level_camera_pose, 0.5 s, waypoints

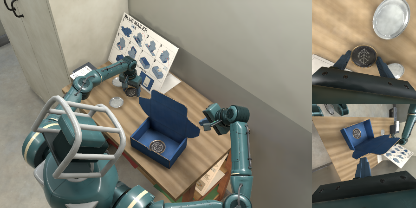R 184 1045 788, -45 78 43, -57 -62 53, 0. L -132 1327 1209, 0 100 1, -88 0 47, 74. Base. Camera 1340, 0 76 65, 100 0 0
R546761447455578543443438553000 L467832552500600501412500547074 B500500500

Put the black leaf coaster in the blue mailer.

R546761447455578543443438554000 L466814550500600501412500547059
